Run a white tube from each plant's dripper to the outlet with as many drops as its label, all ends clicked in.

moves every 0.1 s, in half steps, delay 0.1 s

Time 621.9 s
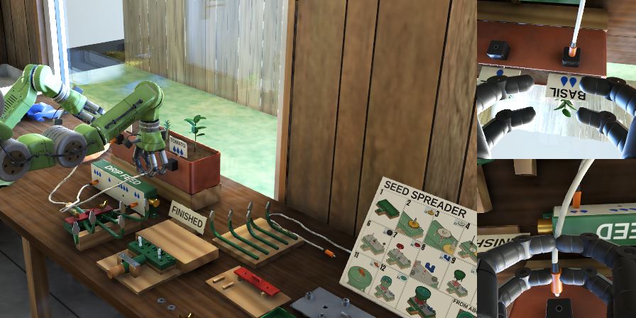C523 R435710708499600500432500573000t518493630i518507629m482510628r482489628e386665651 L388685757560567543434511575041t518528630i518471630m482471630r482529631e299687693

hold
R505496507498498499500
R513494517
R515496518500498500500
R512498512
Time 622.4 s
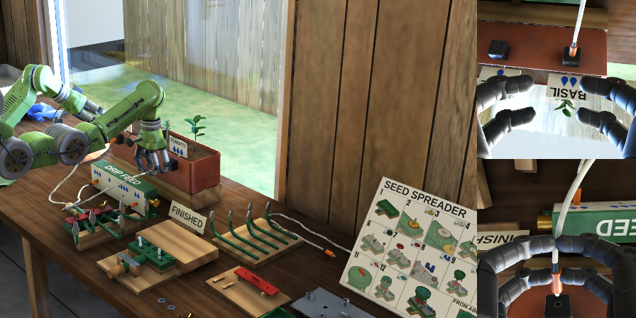C523 R437710709499600499431500572000t518493630i518507629m482510628r482489628e387664653 L388685757560567543434511575041t518528630i518471630m482471630r482529631e299687693

R509498508
R508498507
R508498507
R508498507
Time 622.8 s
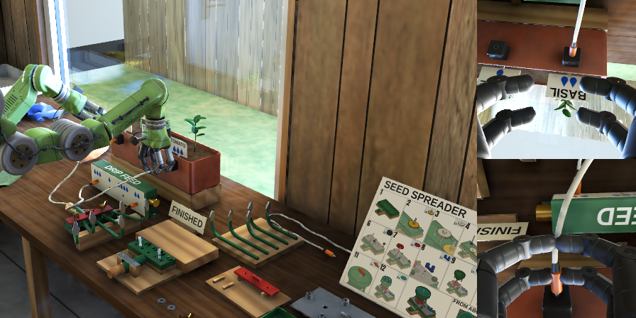C523 R439710712499600499431500572000t518493630i518507629m482510628r482489628e390662656 L388685757560567543434511575041t518528630i518471630m482471630r482529631e299687693

R510494511
R512496512
R514494513
R517494515 L502502501
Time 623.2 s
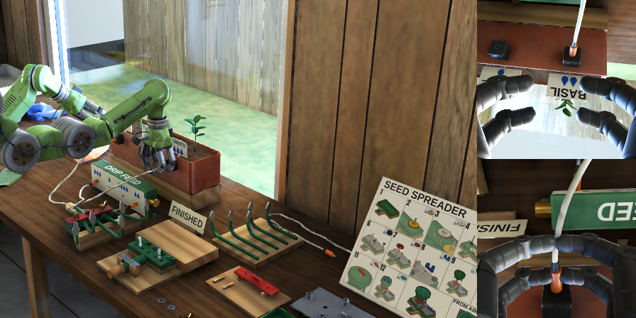C523 R440710713498600499431500572000t518493630i518507629m482509628r482489629e391661657 L388684757560567543435511575041t518528630i518471630m482471630r482529631e299687693

hold
hold
Rr500532474
hold
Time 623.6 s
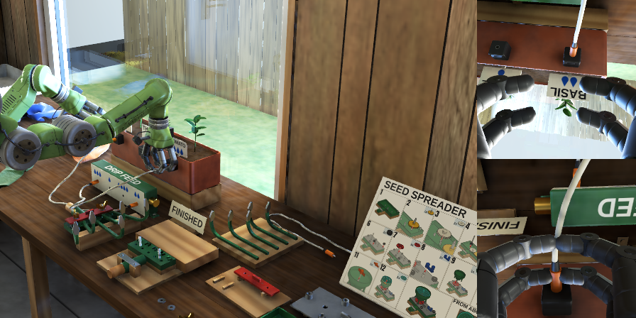C523 R441710714499600499431500572000t518493630i518507629m482509629r482489629e392660658 L388685756560567543435511575041t518528630i518471630m482471630r482529631e299687693

R509494508
R507494504
R502494501
R498494496m500470474
R494494494
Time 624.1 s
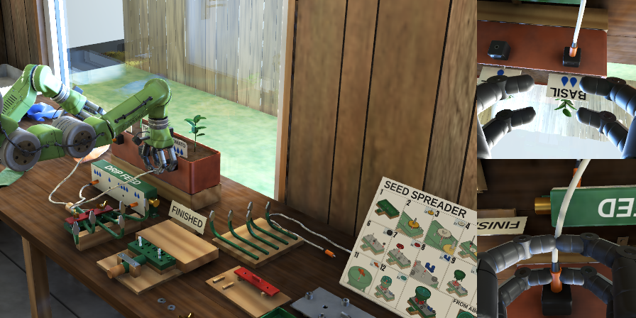C523 R441710714499600499431500572000t518493630i518507629m482509629r482489629e391661657 L388685757560567543434511575041t518528630i518471630m482471630r482529631e299687694

R494494494
hold
hold
Rt500519483i500471475m500473478r500529478
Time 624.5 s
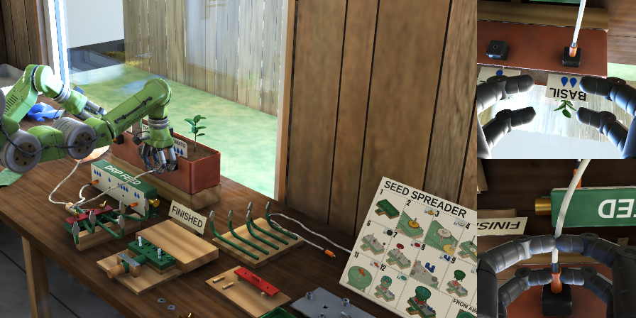C523 R441710714499600499431500572000t518493630i518507629m482509629r482489629e391661657 L388685757560567543434511575041t518528630i518471630m482471630r482529631e299687693

Rt500504493i500488490m500489491r500513491
Rt500486500i500512500m500510500r500491500
Rt500479500i500522501m500519501r500483501
Rt500478501i500526502m500521502r500481501
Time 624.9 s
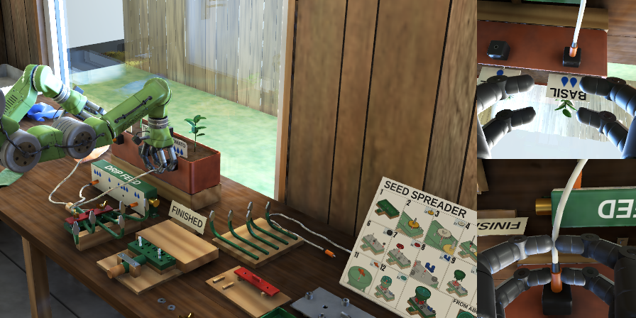C523 R441710713499600499431500572007t519486629i518510628m482513628r482486629e391661657 L388685757560567543434511575041t518528630i518471630m482471630r482529631e299687693

Rt500488501i500516502m500514502r500487502
Rt500497501i500506501m500505501r500495501
Rt500501500i500500501
Rt500502500i500499500m500499500r500501500
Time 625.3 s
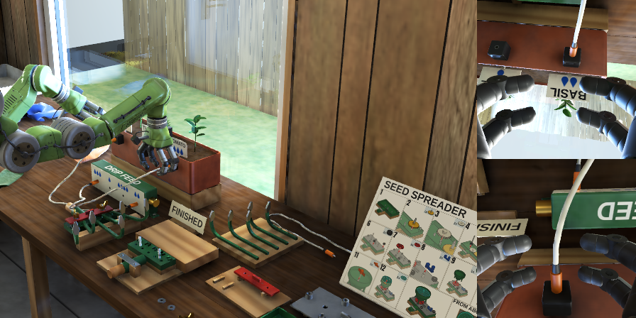C523 R440710713499600499431500572044t519470631i518530631m482529630r482471630e391661656 L388685757560567543434511575041t518528630i518471630m482471630r482529631e299687693

hold
hold
hold
hold
hold
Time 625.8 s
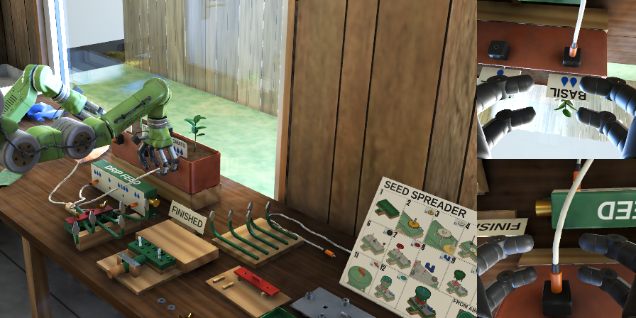C523 R440710713499600499431500572041t519472631i518529631m482529631r482471631e391661656 L388685757560567543434511575041t518528630i518471630m482471630r482529631e299687693

hold
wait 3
R498490499 L501498494
R499480497 L508498486
R499466497501502498500 L515498474
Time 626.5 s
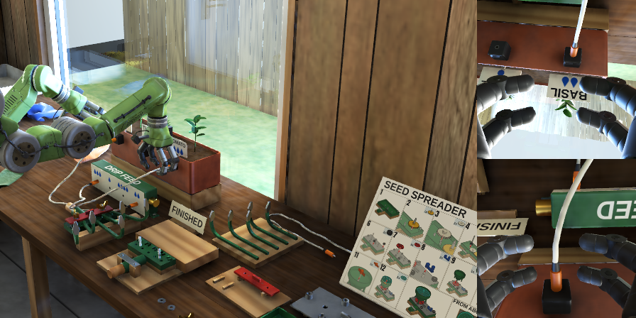C523 R440709713499600499431500572041t519472631i518529631m482529631r482471631e391661657 L389685756560567543434511575041t518528630i518471630m482471630r482529631e299687693

R499454495502506497500 L522498466502502501500
R497448494508512491500 L526498460507510504500
R497454494515518486500 L526498460513524510500e508492493
R497460494522524483500 L524498459519534516500e509490496
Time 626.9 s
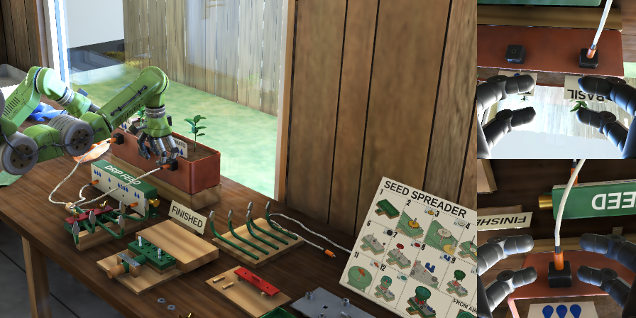C523 R441700713504600503435500576041t519472631i518529631m482529631r482471631e390659656 L394685749561567542438507578041t518528630i518471630m482471630r482529631e300687692

R496460495525528480500 L525498457522536518500e511490497
R496460495529530482500 L525500457522538518500e510490494
R497456494530530485500 L527498458523540516500
R498452492530530488500 L527498458523540516500
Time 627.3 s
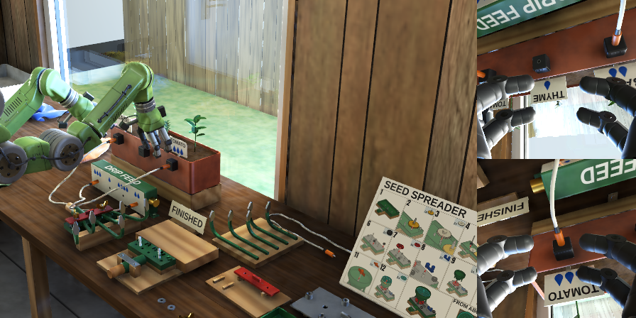C523 R441691712520596520452492587041t519472631i518529631m482529631r482471631e384667649 L399685740563569536462487591041t518528630i518471630m482471630r482529631e302685690

R500448493531534490500 L527498458524538514500
R502442489534538494500 L527500458522538513500
R506434482534544501500 L527502458522538513500
R511428469530550508500 L527502458525538512500
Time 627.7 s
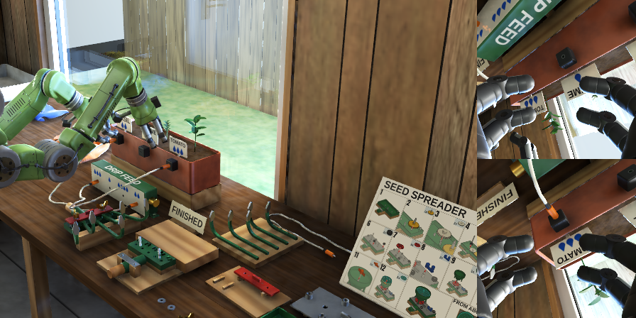C523 R441680711533588535475473593041t519472631i518529631m482529631r482471631e381673645 L405685732565570530491468594041t518528630i518471630m482471630r482529631e304684689

R518426457524554514500 L527502458525540512500
R525434445519558518500 L527504458523540511500
R531446435517560519500 L524508459524540510500
R535462428517558515500e513478478 L524512459525538508500e504502498
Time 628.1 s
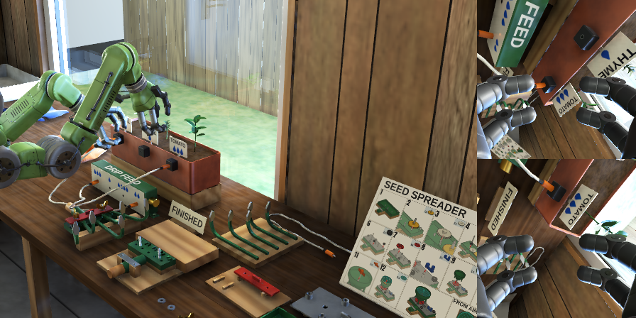C523 R446665701538585536516456588041t519472631i518529631m482529631r482471631e384669643 L411686723566571524521452585041t518528630i518471630m482471630r482529631e307682688

R534478425519556507500e504500470 L522514462524538507500e509500496
R531488430523550500500e500522468 L519516467522534506500e505500496
R526496439527542497500 L512522475519530507500
R520498449524532498500 L508522486516524505500
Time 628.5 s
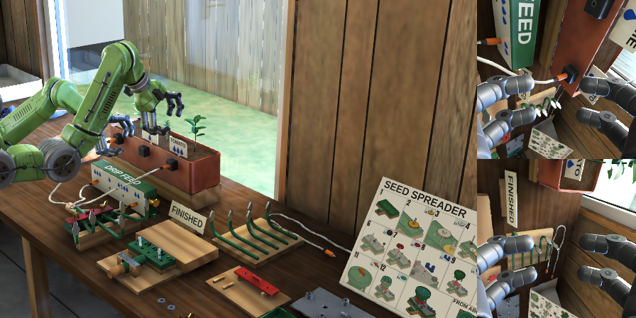C523 R454661686548582533549444567041t519472631i518529631m482529631r482471631e385669637 L416690715568571519544440567041t518528630i518471630m482471630r482529631e308682687

R515498462520524498500 L504518493511518502500
R509500477513516498500 L499512497506510501500
hold
hold
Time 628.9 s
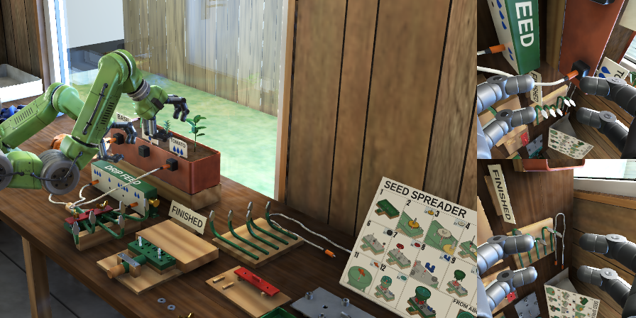C523 R457661679554577535558436551041t519472631i518529631m482529631r482471631e385675633 L418693713568571516552437557041t518528630i518471630m482471630r482529631e307683686

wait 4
L497498501
hold
hold
hold
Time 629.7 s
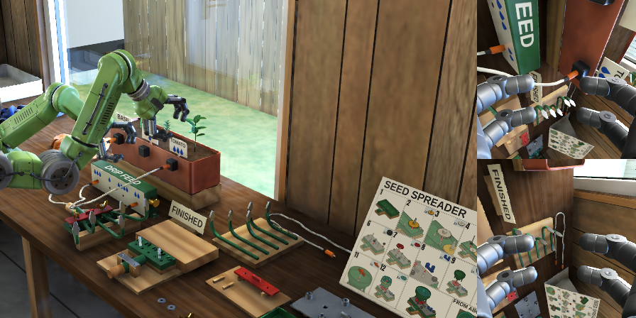C523 R457661679554577535558436551041t519472631i518529631m482529631r482471631e385675633 L417693714568571516552437557041t518528630i518471630m482471630r482529631e307683687

B501497500
B501489500
B501478500
R504500493502500501500 B501467500
R507502488 L506500490 B501457499
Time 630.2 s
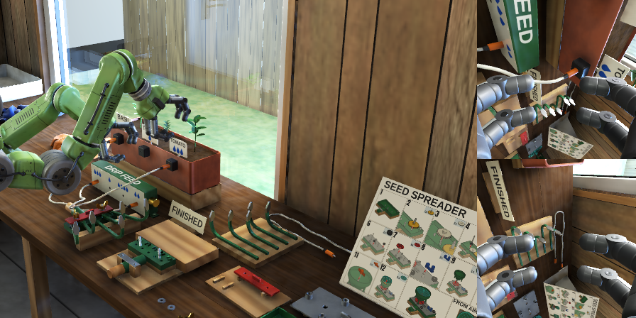C523 R459660678554577534557436551041t519472631i518529631m482529631r482471631e389675630 L420693712569571516552437557041t518528630i518471630m482471630r482529631e311683684

B501449499
B501444500
B502442500
B502442500
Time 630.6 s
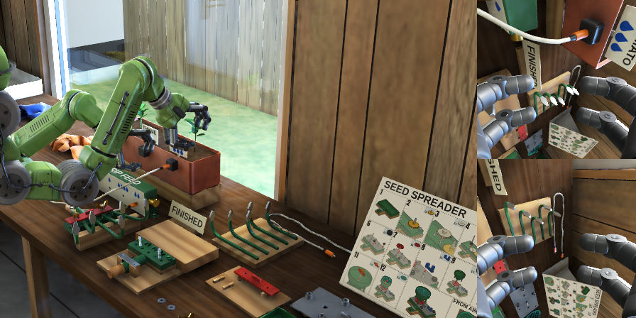C523 R475661662554577535558436551041t519472631i518529631m482529631r482471631e403675615 L435693696568571516552437557041t518528630i518471630m482471630r482529631e325683669

B501445499
B501451500
B501459500
B501468500
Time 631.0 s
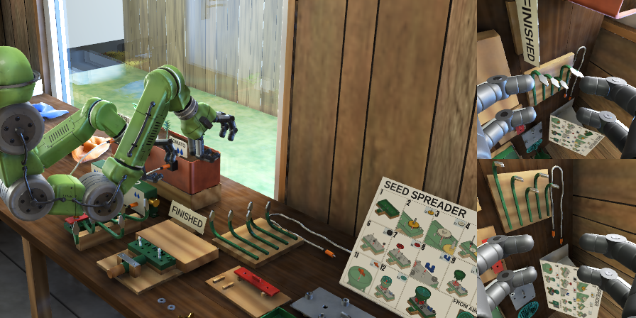C523 R492661645554577535558436551041t519472631i518529631m482529631r482471631e420675599 L452694679568571516552437557041t518528630i518471630m482471630r482529631e342683653

B501479499
B501490500
B503495500
B507492500
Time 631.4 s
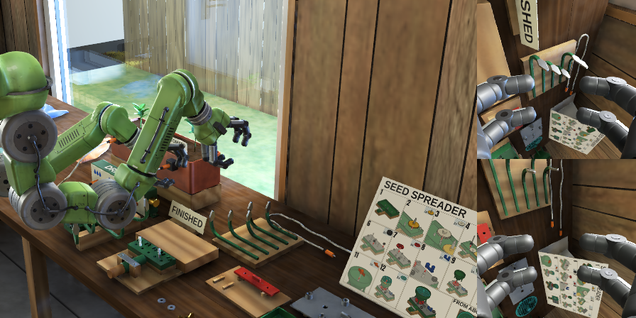C523 R499661638554577535558436550041t519472631i518529631m482529631r482471631e427675592 L459693672568571516552437557041t518528630i518471630m482471630r482529631e349683646

B513483500
B519474501
B525467501
B530461500
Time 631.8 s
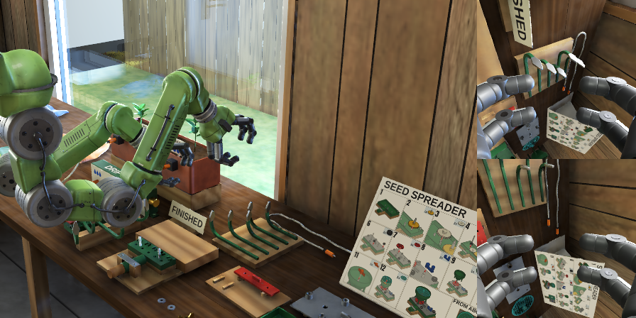C523 R505660638554576535557436551041t519472631i518529631m482529631r482471631e435675591 L465693673569571516552436557041t518528630i518471630m482471630r482529631e357683645

B534455500
B537451501
B539448502
B541446501
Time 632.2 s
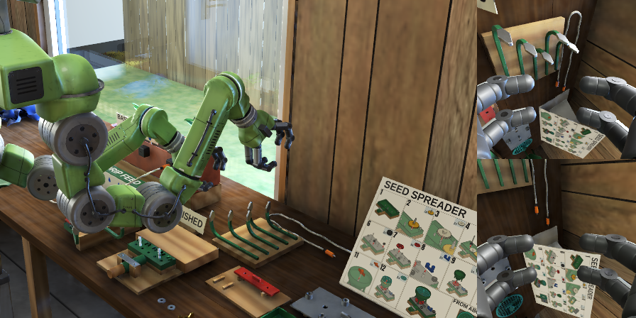C523 R529661634554577535558436551041t519472631i518529631m482529631r482471631e457675587 L489694668568571516552437557041t518528630i518471630m482471630r482529631e379683641

B543444501
B543443501
B542444501
B541446501
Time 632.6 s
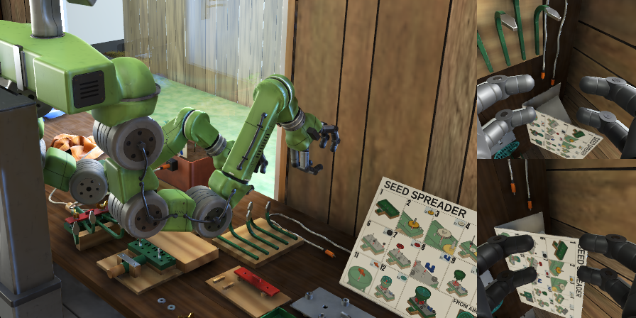C523 R558661630554577535558436551041t519472631i518529631m482529631r482471631e486675583 L518693664568571517552437557041t518528630i518471630m482471630r482529631e408683637

B539449501
B536453501
B532458500
B527464500
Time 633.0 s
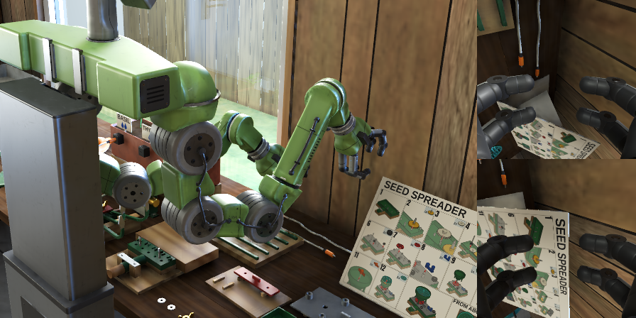C523 R585661626553577536558436551041t519472631i518529631m482529631r482471631e513675579 L545694660568571517552437557041t518528630i518471630m482471630r482529631e435683632

B522470500
B517477501
B512485501
B506493500
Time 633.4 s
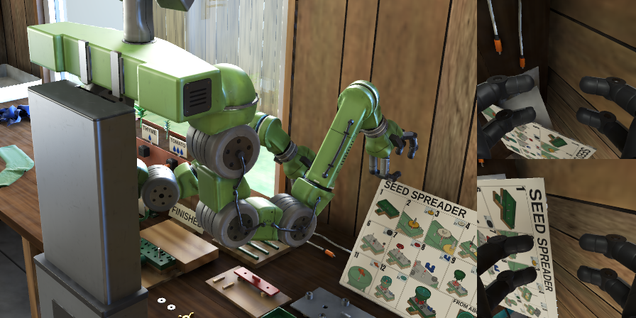C523 R602661624553577536558436551041t519472631i518529631m482529631r482471631e529675576 L562694658568571517552437557041t518528630i518471630m482471630r482529631e451683630

hold
hold
hold
hold
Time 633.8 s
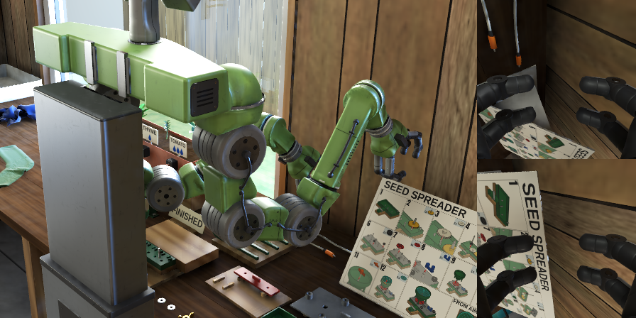C523 R603661624553577536557436551041t519472631i518529631m482529631r482471631e532675576 L563693658568571517552437558041t518528630i518471630m482471630r482529631e453683630

hold
hold
hold
hold
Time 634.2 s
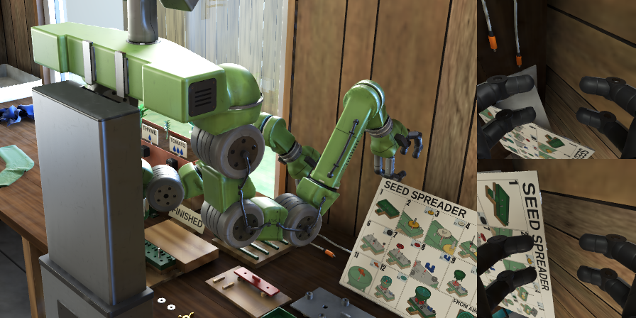C523 R604661624553577536557436551041t519472631i518529631m482529631r482471631e532675576 L564694657568571517552437558041t518528630i518471630m482471630r482529631e454683630

hold
L498506496499500506500
L500516493497500512500
L501528491495500520500
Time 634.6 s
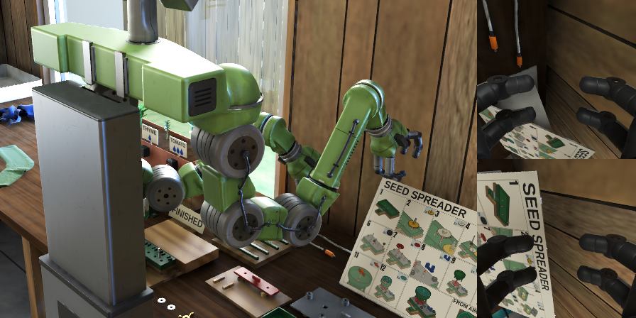C523 R603661624554577536557436551041t519472631i518529631m482529631r482471631e532675576 L563694657567572517553438558041t518528630i518471630m482471630r482529631e454683630

L501540494493500528500
L500546496493500533500
L499552497493500535500
L500556500492500537500
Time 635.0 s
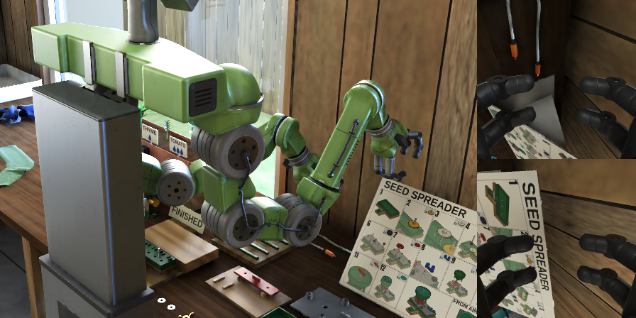C523 R604661624553577536557436551041t519472631i518529631m482529631r482471631e532675576 L564702656553584513563451560041t518528630i518471630m482471630r482529631e461679631

L502556501492500537500
L500554500492500537500
L501554498492502537500
L500550500493500535500
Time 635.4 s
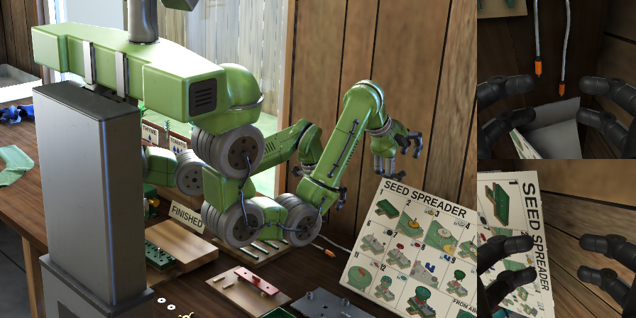C523 R604661624554577536557436551041t519472631i518529631m482529631r482471631e532675576 L564715656528596508574473562041t518528630i518471630m482471630r482529631e473673633

L500546500494500531500
L498538499495500520500
L498532499497500510500
L497518501
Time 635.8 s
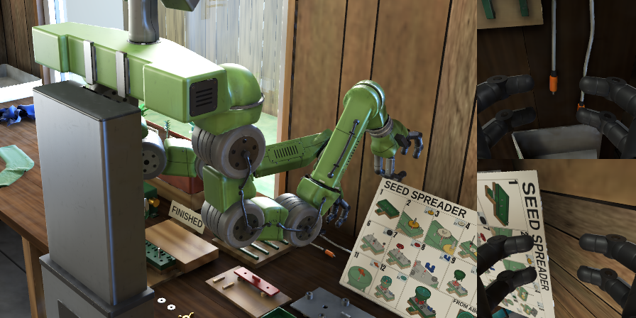C523 R604661624553577536557436551041t519472631i518529631m482529631r482471631e532675576 L564725655505600504578493563041t518528630i518471630m482471630r482529631e484666636

L496504500500500500500
L496498500
hold
L497502501t500497500i500503500m500502500r500497499
